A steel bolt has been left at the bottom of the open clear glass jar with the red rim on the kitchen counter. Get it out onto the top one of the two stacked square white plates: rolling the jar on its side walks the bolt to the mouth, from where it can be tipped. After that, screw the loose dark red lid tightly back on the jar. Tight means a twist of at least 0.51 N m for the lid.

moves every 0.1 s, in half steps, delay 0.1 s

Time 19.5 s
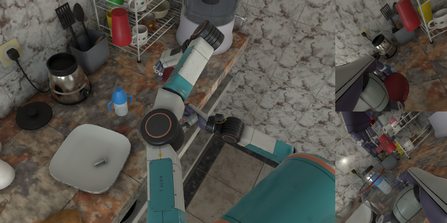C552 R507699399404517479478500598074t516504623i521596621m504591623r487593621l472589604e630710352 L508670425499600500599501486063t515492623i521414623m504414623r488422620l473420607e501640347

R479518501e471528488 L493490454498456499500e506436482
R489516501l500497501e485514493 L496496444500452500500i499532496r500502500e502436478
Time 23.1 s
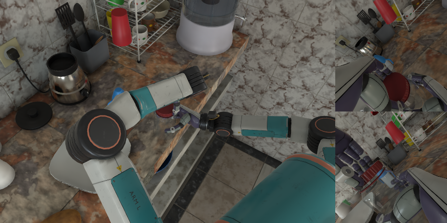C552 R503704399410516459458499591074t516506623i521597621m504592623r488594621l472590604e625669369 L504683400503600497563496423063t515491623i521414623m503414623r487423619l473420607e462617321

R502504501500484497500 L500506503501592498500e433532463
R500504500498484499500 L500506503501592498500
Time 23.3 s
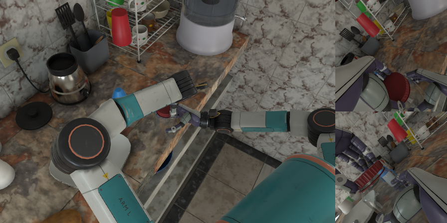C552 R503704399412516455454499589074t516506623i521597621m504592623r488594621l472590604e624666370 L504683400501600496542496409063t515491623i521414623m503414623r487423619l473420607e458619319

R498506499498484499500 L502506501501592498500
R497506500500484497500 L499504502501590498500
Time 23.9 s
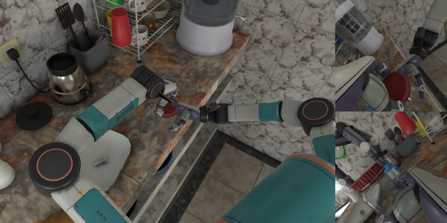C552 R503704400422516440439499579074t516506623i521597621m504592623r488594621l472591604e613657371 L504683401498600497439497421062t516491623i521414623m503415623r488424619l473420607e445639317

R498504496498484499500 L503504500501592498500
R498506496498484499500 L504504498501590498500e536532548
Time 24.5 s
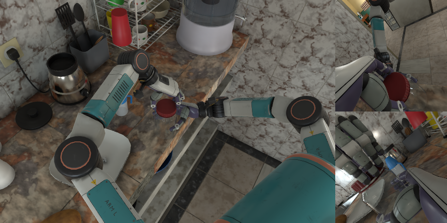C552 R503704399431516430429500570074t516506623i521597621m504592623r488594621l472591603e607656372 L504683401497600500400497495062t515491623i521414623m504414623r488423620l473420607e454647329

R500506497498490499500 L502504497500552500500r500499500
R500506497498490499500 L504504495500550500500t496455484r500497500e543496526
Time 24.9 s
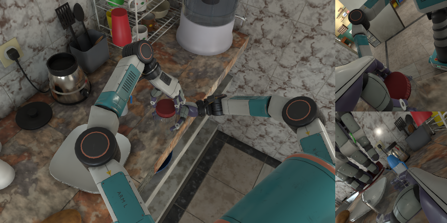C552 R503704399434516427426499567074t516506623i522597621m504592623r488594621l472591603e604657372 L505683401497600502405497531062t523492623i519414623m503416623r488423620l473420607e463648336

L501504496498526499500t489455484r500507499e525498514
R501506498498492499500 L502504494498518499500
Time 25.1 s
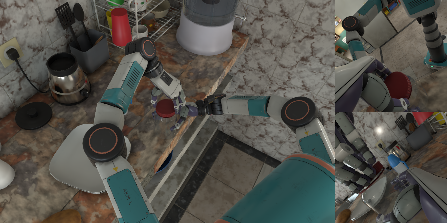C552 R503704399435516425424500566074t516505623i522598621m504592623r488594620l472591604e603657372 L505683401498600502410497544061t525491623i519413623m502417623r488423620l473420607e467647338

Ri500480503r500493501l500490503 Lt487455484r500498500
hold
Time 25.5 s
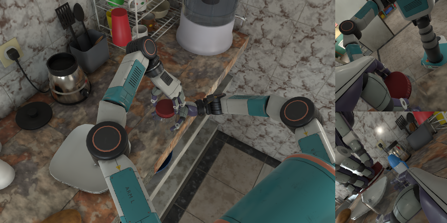C552 R503704399436516425424499565074t516504623i522597621m504591623r488593620l472589604e603657372 L505683401498600502411497546061t525491623i519413623m502417623r488423619l473420607e468647338

R502506497497490498500t498511500i500497501m500496500r500499500l500498500 L501504496498504499500t496490499i501507500m501503499r500501500
R501504498497486498500t499500500i500501500m500501500r500501500l500501500 L501504496498502499500t500501500i499500500m500499500r500502500
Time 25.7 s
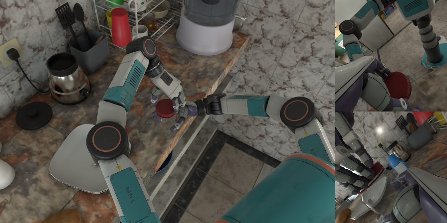C552 R503704399436516425424499565075t516504623i522597621m504591623r488593620l472589604e603657372 L505683401498600502411497546062t525491623i519413623m502417623r488423619l473420607e468647338

R503504500498486499500t499500500i500502500r500501500 L501504496500498500500i500499500r500501500l500499500
R503504500498488499500t499501500i500501500m500501500r500502500l499501500 L500502497500494500500t498501500m501499500r500499500l500498500
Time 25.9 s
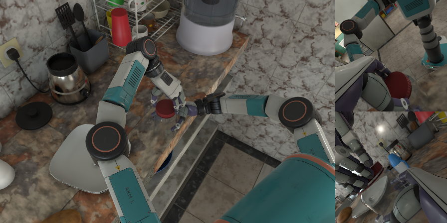C552 R503704399438516423422500563078t516502623i522598621m505591623r488594620l472590604e601658372 L505683401498600502411498545063t527493623i518412622m502416623r488424619l473420607e468647338

R503502500t499501500i500501500m500501500l499501500e489516501 L500500497498492499500i501500500m501499500
R502502501498494499500t500499500i500503499m500503500r500504500l499503499e496516499 L500498497498492499500t500502500i500498500m500497500r500496500l500496499
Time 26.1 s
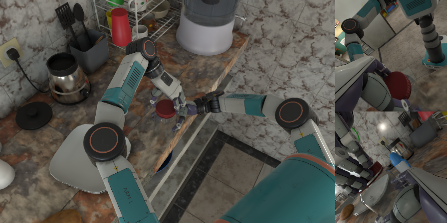C552 R503704399442516421420500559080t516501623i522599620m505593623r488595620l472591604e599660372 L505684400498600502409497542066t526494623i518411622m502415623r488424619l473419607e466647337

R503500502t499495499i499505499m499508500r500507500l500505498 L500492500500494500500t496506499i501494499m501493500r500491500l500494498
R505500506t499489498m499510500r500507500l500508496 L500484500501492498500t492508499i502492499m501489500r500484500l500491497
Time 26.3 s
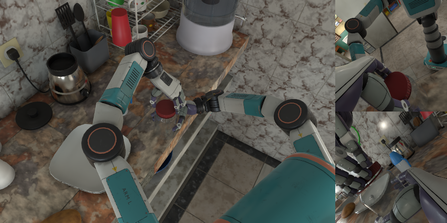C552 R504705399443516420419501558083t516500623i522601620m505594623r488597620l471592603e599661372 L505683400498600501408498539069t525495623i519410622m502413623r488422619l473417606e465647337

R515496517500498500500t499489498i499502499m500510499r500505500l500508496 L498466499501486498500t492508499i502492498m501489500r500486500l500489496
R527496531t499493499m500506500r500504499l500506497 L491450495501478496500t494507499i502492498m501489500r500484500
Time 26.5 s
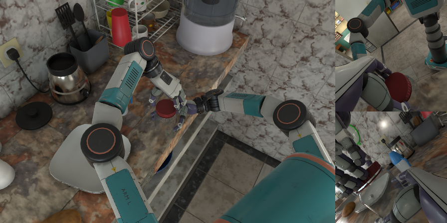C552 R504704400443516419418501558090t516496622i522603619m504599623r488601620l472595602e599661372 L505682401498600501407498537077t522499622i519406622m503409623r488415620l473413605e465647336

R540492549500502500500t500498500e504530501 L479444494504466488500t497506500i501493498m501491500r500488500l499490495e455478463
R553492562500506500500e511532499 L466446491506454482500t498504500i501496499m501495500
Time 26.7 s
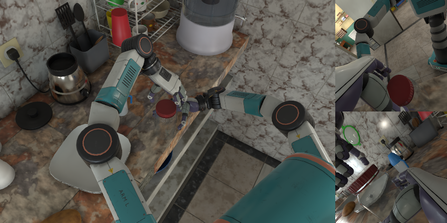C552 R507704403444516419418501557093t515490621i521604619m504604623r488604620l472600599e598662372 L504677400499600502404499529087t517504622i521401620m503402623r488406620l473407603e463645335

R559490564500516500500e524510501 L450454486508444473500i500499500m500499500
R553486559503524500500 L439464483511436466500i500501500r500499500
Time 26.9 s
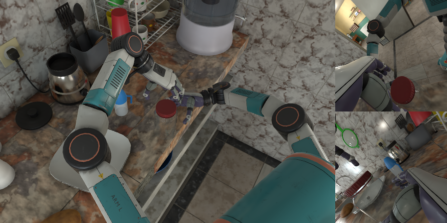C552 R513703410442516420419501559093t515490622i521604619m504605623r488605619l472601599e600666371 L501671400505600504401505513093t516507622i521397619m504397623r488398620l472401600e456642329

R541484545503526500500 L434468481513432464500
R528488526501520498500 L433470478513432464500
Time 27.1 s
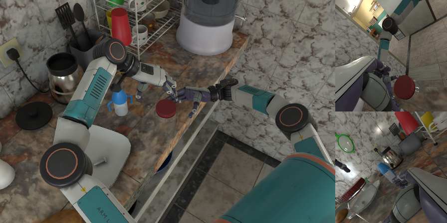C552 R518702417435517426425501566093t515490622i521604619m504605623r488605619l472601599e604665372 L495667398516598511402517489093t515508622i521398619m504397623r488397620l472400599e444645318

R514494511500512500500 L435472480514434463500e428526381
L436472481514434463500e444518383
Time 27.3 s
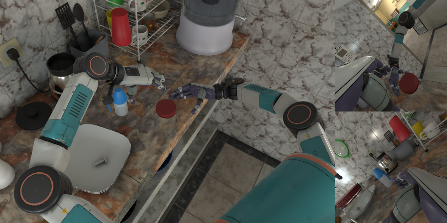C552 R522701421429518432431501572093t515490622i521604619m504605623r488605619l472601599e609662372 L486663396526594524415534460093t515508622i521398619m504398623r488397620l472400599e431649299

L442474483511440466500e460514398
L454480484509450472500
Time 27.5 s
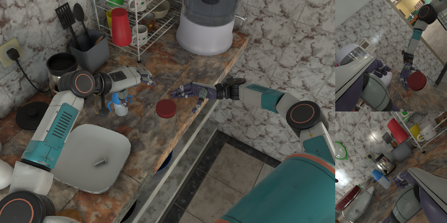C552 R521701421428517433432501573093t515490622i521604619m504605623r488605619l472601599e610662372 L479660394531588536432547443093t515508622i521398619m504398623r488397620l472400599e427651288

L469484491506466482500
L482490494506480489500
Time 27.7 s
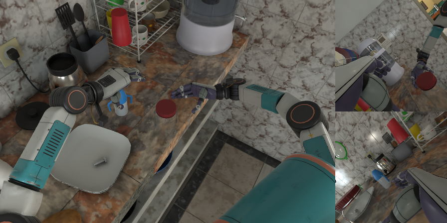C552 R521701421428517433432501573093t515490622i521604619m504605623r488605619l472601599e610662372 L476658393532585542445553436093t515508622i521398619m504398623r488397620l472400599e426651283

L492496497502490494500
hold
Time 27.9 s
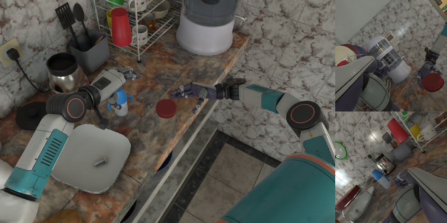C552 R522701421428517433432501573093t515490622i521604619m504605623r488605619l472601599e610662372 L473657393532582547453557433093t515508622i521398619m504398623r488397620l472400599e425652279

hold
L500500500
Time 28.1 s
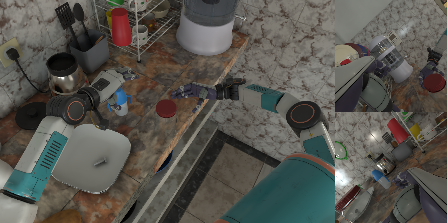C552 R522701421428517433432501573093t515490622i521604619m504605623r488605619l472601599e610662372 L473656393533582547454557432093t515508622i521398619m504398623r488397620l472400599e425652279

hold
hold
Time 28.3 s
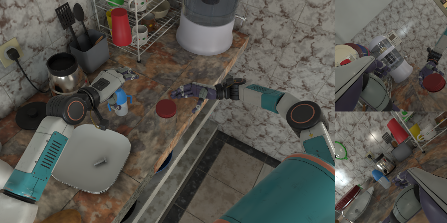C552 R522701421428517433432501573093t515490622i521604619m504605623r488605619l472601599e610662372 L473657393532582547454557432093t515508622i521398619m504398623r488397620l472400599e425652279

hold
hold
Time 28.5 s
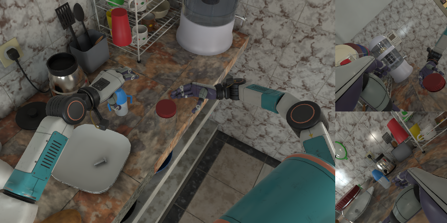C552 R521701421428517433432501573093t515490622i521604619m504605623r488605619l472601599e610662372 L473657393532582547454557432093t515508622i521398619m504398623r488397620l472400599e425652279

hold
hold
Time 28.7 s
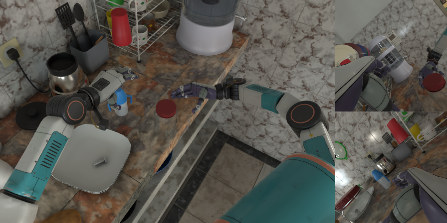C552 R521701421428517433432501573093t515490622i521604619m504605623r488605619l472601599e610662372 L473657393532582547454557432093t515508622i521398619m504398623r488397620l472400599e425652279

done
